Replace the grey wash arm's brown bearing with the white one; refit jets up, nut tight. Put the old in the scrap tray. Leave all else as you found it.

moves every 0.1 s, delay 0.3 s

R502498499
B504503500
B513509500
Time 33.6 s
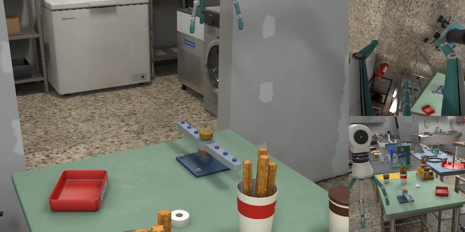C521 R531572650500600500528500404175t500404700i583548700m417548700e615510686

B526517500
B538525500
B546531500
B549533500
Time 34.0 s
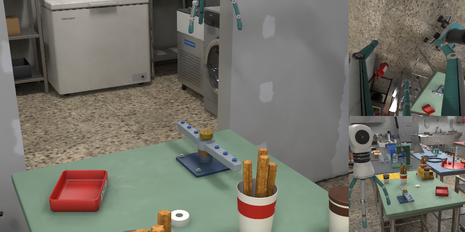C521 R529572648500600499528500404175t500404700i583548700m417548700e613510684

B547532500
R501499500 B541527500
B532520500
B520512500
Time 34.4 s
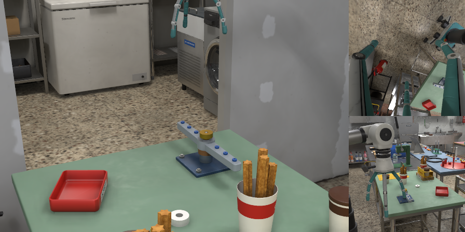C521 R514572628500600500528500404175t500404700i583548700m417548700e599510667

hold
hold
hold
hold
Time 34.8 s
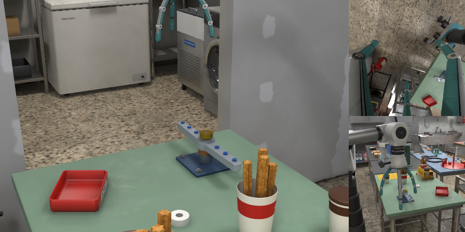C521 R504572617501600500528500404175t500404700i583548700m417548700e589510655

hold
hold
hold
hold
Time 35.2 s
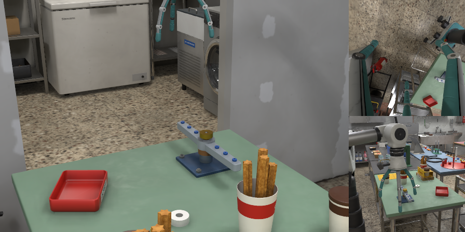C521 R504573620500600500528500404175t500404700i583548700m417548700e589510655

hold
hold
hold
R503499488500504500500t500504500i496498500m504498500
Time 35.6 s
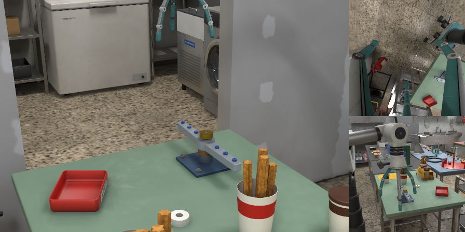C521 R505572618500600500528500404175t500404700i583548700m417548700e589510654

R505499475500509500500t500510500i492495500m509495500
R507500459500521500500t500512500i490494500m510494500
R508501449500533500500t500511500i490495500m509495500
R509503441500544500500t500511500i490495500m509495500
R509505437500549500500t500511500i491495500m509495500
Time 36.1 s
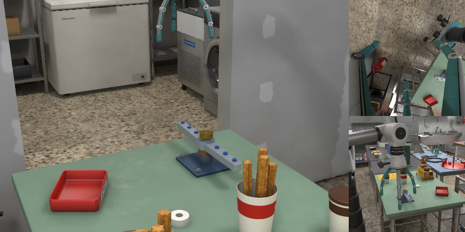C521 R505572615500600500524500403168t500409700i578545700m422545700e588510654

R509506435500551500500t500511500i491494500m509495500
R510507435499551500500t500511500i491494500m509494500
R510507435499551500500t500511500i491494500m510494500
R510509435499552500500t500511500i490495500m510494500
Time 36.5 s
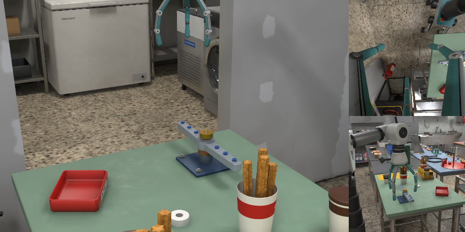C521 R508573597500600500479500402138t500425700i565538700m435538700e579514652

R510510435500552500500t500511500i490495500m510495500e456520477
R510511435500552500500t500511500i490495500m510495500
R510511436500551500500t500511500i490494500m510494500
R510512436499552500500t500512500i490494500m510494500
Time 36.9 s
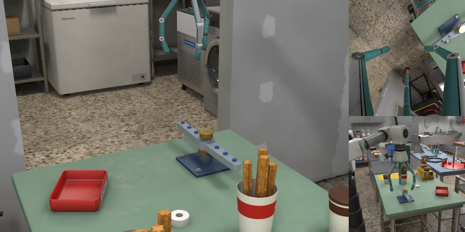C521 R510576574500600500427500432109t500440700i553530700m447530700e563521646

R510514436499552500500t500512500i490494500m510494500
R510515437499552501500t500512500i490494500m511494500
R510517437500551500500t500511500i489494500m511494500e463518457
R510518438500551500500t500506500i495497500m505497500e466510457
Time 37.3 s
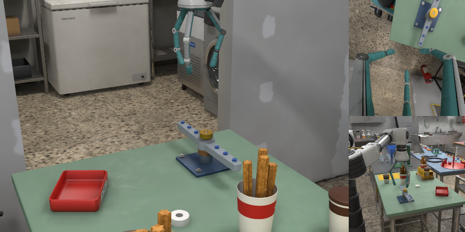C521 R513581552500600501401500487079t500455700i540523700m460523700e546529634

R509521440499550500500t500504500i495497500m505497500e470508455
R509523444499547501500t500505499i494497499m506497499
R508525455499536501500t500512497i485491496m515491496
R506526467500523501500t500499500i500499500m500499500
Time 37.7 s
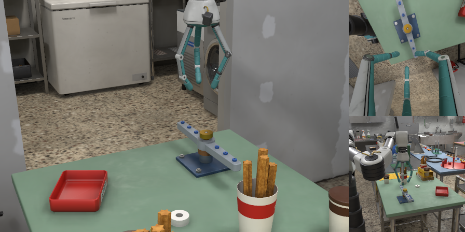C521 R516587530501600501411500546051t500469700i528516700m472516700e531535617

R504523481t500495501m495502501
R503519491499504500500i507504502
R502512497
R501507499
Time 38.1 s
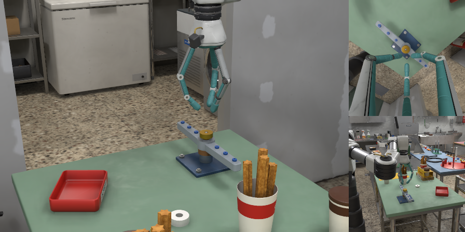C521 R518596514500600500442500581030t500477698i518510698m482510698e523541603

R501503499
hold
hold
hold
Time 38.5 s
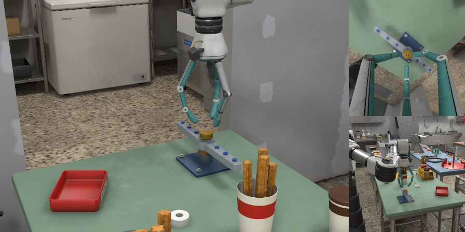C521 R518601511500600500445500583045t500471699i525514700m475514699e523544601

hold
hold
R503497498
hold
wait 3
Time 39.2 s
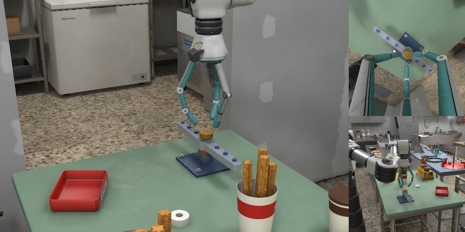C521 R518602511500600500444500583045t500471699i525514700m475514699e524544601

R500508499501505500500t500502499i497498499m503499499
R499517499501510501500t500508498i490494497m510495497
R499522499501510501500t500503499i496498499m504498499
R500519499t500498501i503502501m497502501
R500513499500502500500
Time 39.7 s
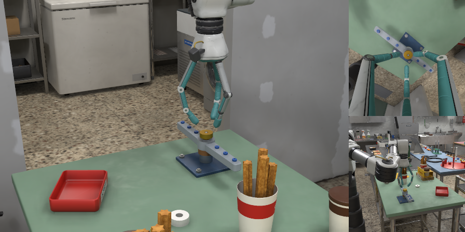C521 R519602511500600500445500584043t500472699i524514699m475514699e523545601

R501507499500501500500
hold
R502501500
hold
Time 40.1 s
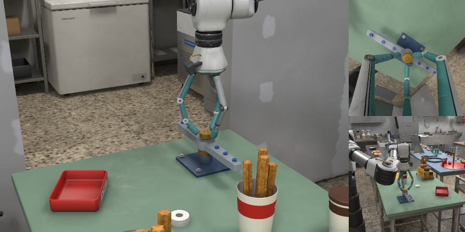C521 R518609511500600500453499588040t500473699i523513699m477513699e525548601

hold
R501499499
Rt500502500i498499500m501499500
Rt500505500i496498500m503498500
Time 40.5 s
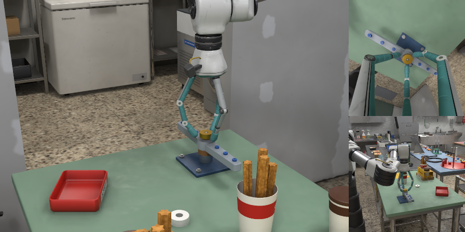C521 R518610511500600501454499589042t500473699i524513699m476514699e525549601

R501500499500499500500
R501500499500498500500t500504500i496498500m503498500
R501500499500497500500t500504500i496498500m503498500
R501499499500494500500t500504500i496498500m503498500
R502499499500490500500t500504500i501500500m503498500
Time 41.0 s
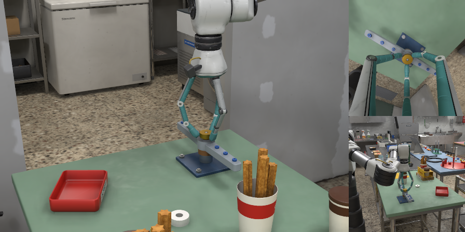C521 R518610511500600500453500588034t500478699i520511699m479512699e525549601

R502499500500483500500t500499500i501500500m503498501
R502499500500478500500t500503499i496497498m503499499
R501499500500471500500t500508498i488493497m509495497
R501499499500466500500t500509498i488493497
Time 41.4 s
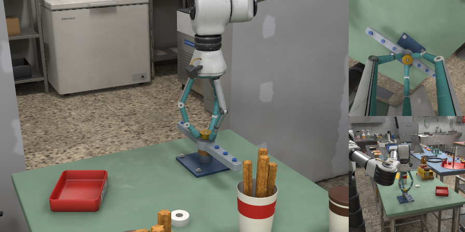C521 R518610511500600500446500584028t500481700i519511700m482510699e525549601

R501499499500460500500t500509497i487490496m512496496e499491503
R501499499500455500500t500510496i488487494m517497495
R501499499500450500500t500512496i488483494m521499494
R501499499500450500500t500514495i488478493m524501493
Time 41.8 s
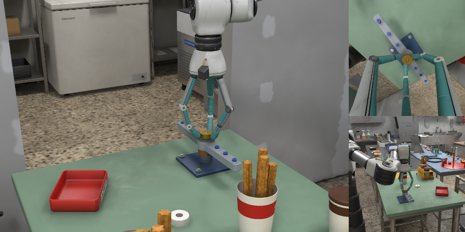C521 R518610511500600500420500560026t500483699i515514699m481506699e525548601

R501498500500463500500t500516495i489474493m528502492
Ri488473492m529502492
R501498498500493500500i483478491m526499492
Ri478483490m521495492
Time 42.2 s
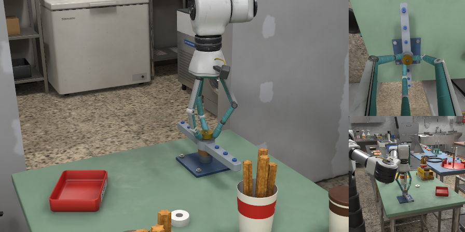C521 R518611511500600500400500508025t500483698i513515699m480503698e524545601

Ri475485490m518493493
R502499495500498501500t500515495i476486491m517493494
R502499495500489501500t500513496i479488492m515495495
R502499496500476500500t500512496m514496495
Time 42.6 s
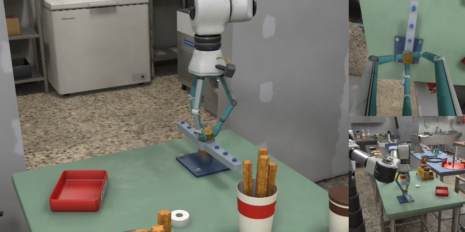C521 R518610512500600501400500497024t500483698i520508700m486509698e524544602

R501499496500457500500t500511497i482488493m514496495
R501498496500441499500t500510497i484487494m515497496e498488504
R502498496500431500500i485487494m515498496
R502498496500427499500t500510497m515499496
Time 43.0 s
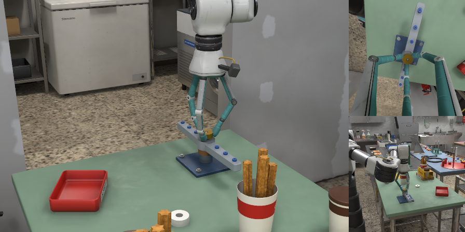C521 R518610512500600501402500479025t500483698i518511699m484508699e524544601

R503499496500426500500
R503499497500426499500i486488495
R504499497500426499500
R504499497500426499500e499488503
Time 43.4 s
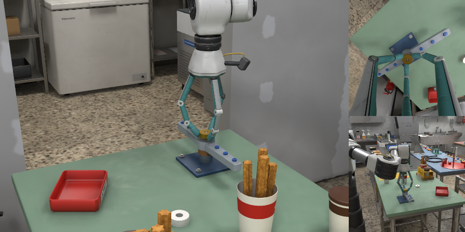C521 R517610512500600501447500415025t500483699i518510699m483508699e523541601

R504499497500426500500
R504499498500426500500t500510497m514500496
R505499499500425500500
R504499499501425499500
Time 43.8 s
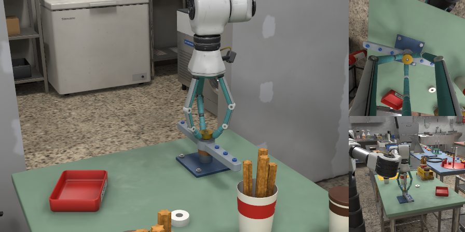C521 R517610511500600501532501405025t500482699i518510699m483508699e522538601

R504499499501426499500
R504499500501426499500i485490494
R504499500500426500500m512500497e500489503
R503499501500426500500
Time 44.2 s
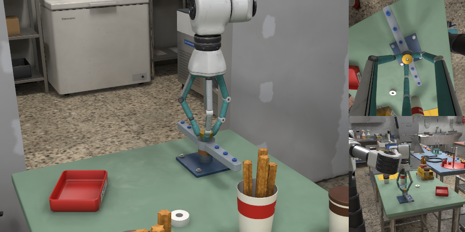C521 R517610511500600500594501465025t500482699i519510699m484508699e521535602

R503499501500426500500
R502499501500426500500i483491494
R502499501501426500500
R501499500501430500500
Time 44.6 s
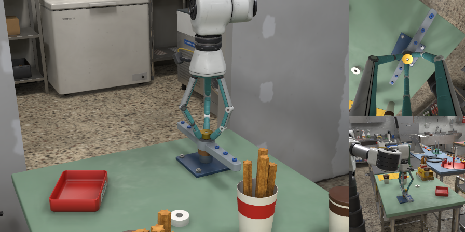C521 R518610511499600500586500550025t500482699i519510699m484508699e521532601

R501499500501451500500
R501499500500475500500
hold
hold
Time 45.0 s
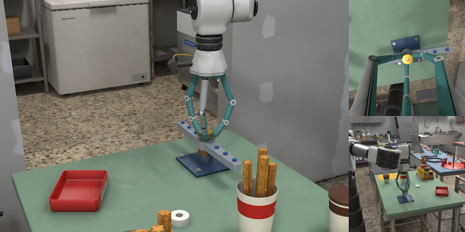C521 R518610511499600501518499598025t500483698i519511699m484508699e520530601

hold
R500499500500504500500t500507499i488492496m509499498
R500498500500509500500t500502499i496497499m503500499
R501498500500522500500t500499500i501500500m499500500
R501499500500536500500i501501500m499501500e501500501
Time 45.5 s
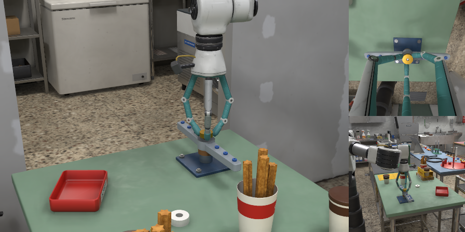C521 R518610511499600500506500600025t500483698i518511699m484508699e520529602

R501499499500552500500t500499500i501502500m499501500
R501499499500564500500t500499500i502502500m498501500
R501499499500571500500t500496500i503503500m496503500
R501499500500574500500t500494500i503502500m496503500
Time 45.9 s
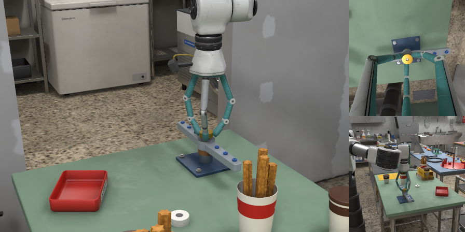C521 R518610511500600500527500596029t500480699i520511700m483509699e520530602

R502499500500575501500t500496500i501500500
R501499499500575501500t500498500m498501500e502506502
R502499499500575500500
R501498498500575500500
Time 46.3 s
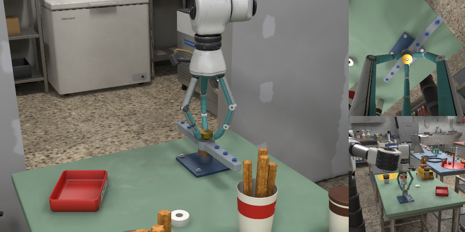C521 R518610511500600500588500547038t500476699i523514700m479512699e521532602

R501499499500575500500
R502499499500574500500
R502499499500574501500e503508503
R502499499500575501500
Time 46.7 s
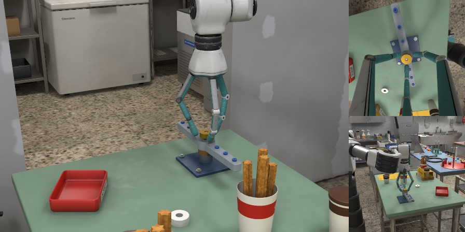C521 R518610511500600500592500460040t500474699i523513700m477513699e521534602

R501499499500575500500
R501499499500575500500
R501499500500575500500e503507503
R501499500500575500500
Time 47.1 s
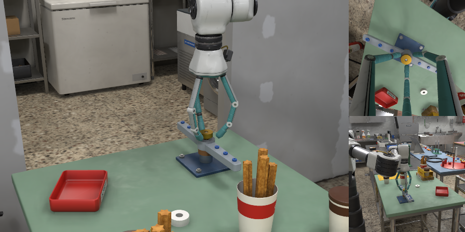C521 R518610511499600500527501404040t500474699i523513700m477513699e522538602

R501499499500575501500
R502499499500575501500
R501499499500574501500e503507503
R501499499499574500500
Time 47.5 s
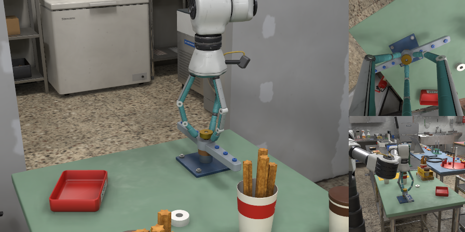C521 R518610511500600501441500419040t500474699i523513700m477513699e523541602

R501499500499575500500
R502499500500575500500
R502499500500575501500
R501499499500570501500
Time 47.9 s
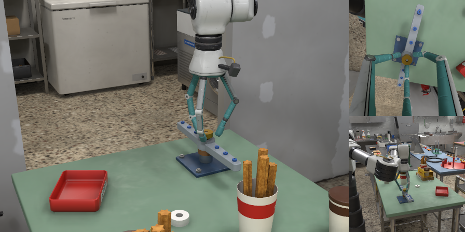C521 R518610511500600501400500495040t500474699i523513700m477513699e523544601

R501499499500550501500e503505502
R501499499500526500500
hold
hold
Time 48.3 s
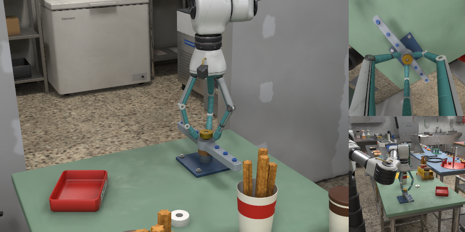C521 R518610511500600500433500574040t500474699i523513700m477513699e525548601

hold
Rt500502501i497499500m502499501
Rt500504501i495497500m504498501
R501499499500499500500t500505500m504498500
R501499499500497500500t500506500i495497500m505497500
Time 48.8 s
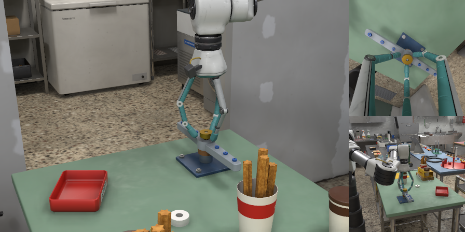C521 R518610511500600500452500588040t500474699i523513700m477513699e525548601

R501499499500494500500t500506500i495497500m505497500
R502499499500490500500t500505500i499500500m505497500
R502499499500479500500t500503498i495497498m505498498
R502499499500466500500t500507497i490493496m511495496
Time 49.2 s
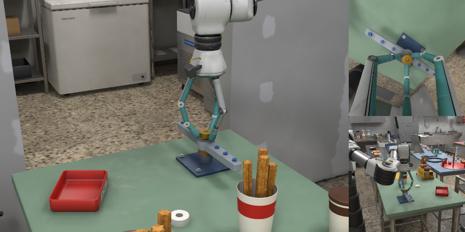C521 R518610511500600500450500586028t500480700i518510700m482510700e525548601

R501499499500450500500t500507497i488491495m512495495
R501498499500437500500i489491496m512496496
R501498499500429500500e498488504
R501498499500426500500i489491496m513497496
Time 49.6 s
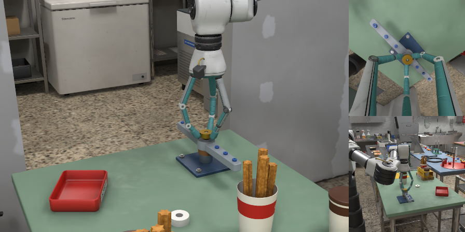C521 R518610511500600500428500569026t500482699i517511700m482509700e525548601

R501498499500425500500t500508498i488490496m515496496
R501498498500425500500t500509497i487489495m516495495
R501498498500425500500t500510497m517495494e498488503
R502498498500425500500
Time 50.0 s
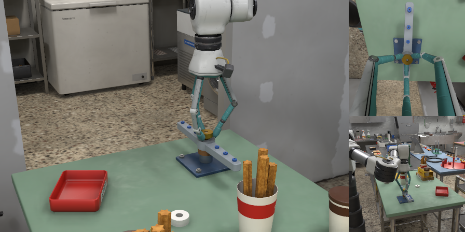C521 R518610511500600500400500493025t500482699i517511699m482509700e524544602

R502498498500425500500i487489495m518496495
R502498497500425500500m517497495
R502498497500425500500
R503498498500425500500e499489502
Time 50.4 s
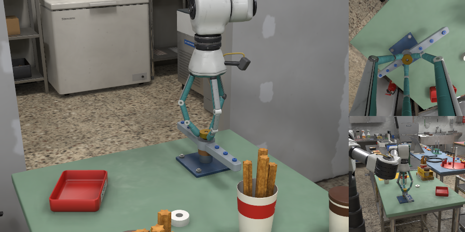C521 R518610511500600500443500418025t500482699i517510699m483508699e523541602

R503498498501425500500
R503498498501425500500
R503498498500425500500
R503498498500425499500
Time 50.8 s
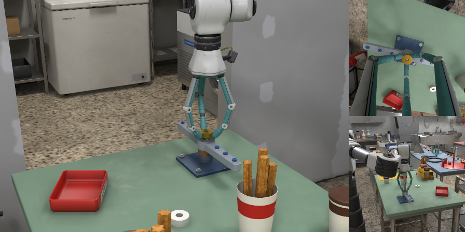C521 R517610511500600500529500404025t500482699i517509699m483508699e522538602

R503498499500425499500e500490504
R503498499501425500500
R503498499500425500500
R503498500500425500500
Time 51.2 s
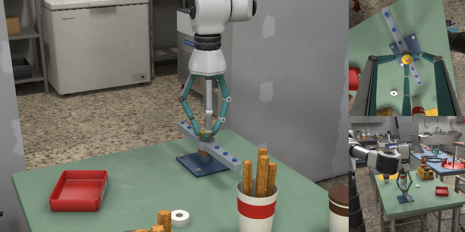C521 R517610511500600500593500463025t500481699i518509700m484508699e521535602

R503498500500425500500e501490505
R502498500500425500500i484492494m514497495
R502498500501425500500
R502499500501430500500
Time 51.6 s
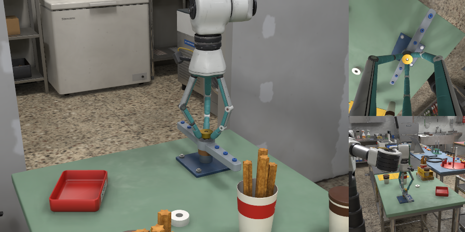C521 R518610511500600500587500549025t500482699i518509700m485509699e521532601

R502498500500450500500
R501498500
hold
hold
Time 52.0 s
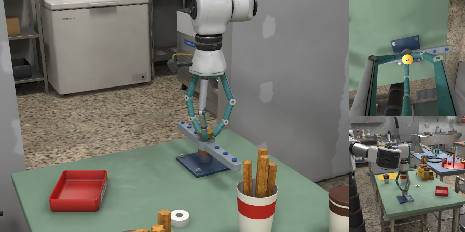C521 R518610511499600501519499598025t500482699i519509700m485510699e520529601

hold
R501498499500504500500t500507498i487494496m511496497
R501498499500509500500t500502499i496498499m504499499
R501498499500522500500t500499500i501500500m499500500
R501499500500536500500t500499500i501501500m499500500
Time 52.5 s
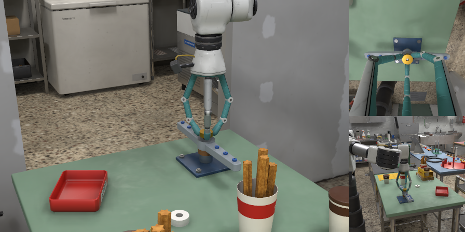C521 R518610511500600500506500600025t500482699i518510700m485510699e520529602

R501499500500552500500t500498500i501501500m498501500e502503503
R501499500500564500500t500498500i501502500m498501500
R502499499500571500500t500495500i503503500m495503500
R502499499500574500500
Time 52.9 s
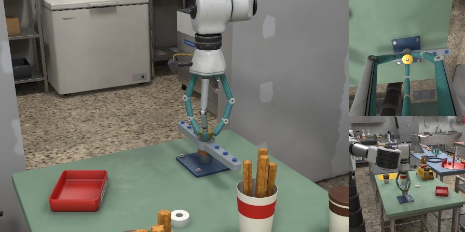C521 R518610511500600500527500596029t500480699i521510700m483511699e521530602

R502499499500575500500e502507501
R501499499500575500500t500499500i500500499m498500500
R501499499500575500500
R501499499500575500500
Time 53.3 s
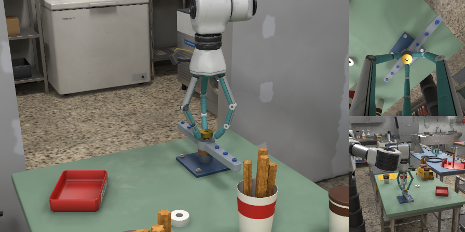C521 R518610511500600500588500547038t500475699i523513700m479513700e521532602

R501499499501575500500
R502499499501574500500e501505501
R501499499500574501500
R501499500500575501500
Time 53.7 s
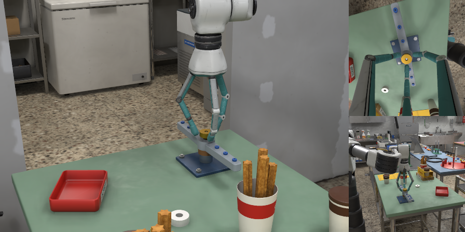C521 R518610511500600500592500460040t500474699i523513699m477513700e521535602

R501499500500575501500
R501499499500575500500
R501499499500575500500
R502499499500575500500e503507503
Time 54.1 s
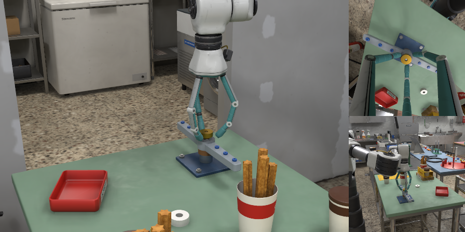C521 R518610511500600500527501404040t500474699i523513699m477513700e522537602

R502499500500575501500
R502499499500574501500
R501499499499574501500
R501499499499575500500
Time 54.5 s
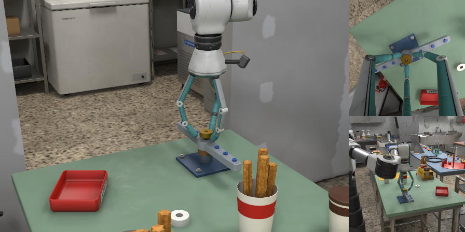C521 R518610511500600501441501419040t500474699i523513699m477513700e523541601

R501499499499575500500e504508503
R501499500500575500500
R501499499500575501500
R501499499500571501500
